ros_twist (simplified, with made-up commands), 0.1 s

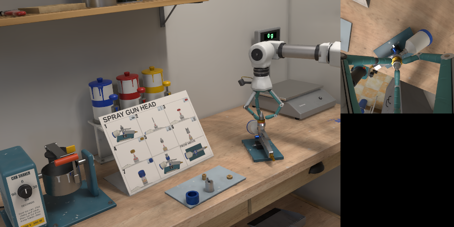R 647 -400 1005, 0 0 -100, -19 -98 0, 30, tips 0 -22 168, 18 11 167, -18 10 167. Base. Camera -165 798 1569, 71 -62 -33, -68 -73 -8

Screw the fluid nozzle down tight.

twist: {linear: {x: -0.002, y: 0.004, z: -0.001}, angular: {x: 0.00, y: 0.02, z: 2.04}}
gripper: {position: 0.030}
thumb: {thumb_x: 0.000, thumb_y: 0.000, thumb_z: 0.000}
index: {index_x: 0.000, index_y: 0.000, index_z: 0.000}
middle: {middle_x: 0.000, middle_y: 0.000, middle_z: 0.000}
cmd_vel: {linear: {x: 0.000, y: 0.000}, angular: {z: 0.00}}
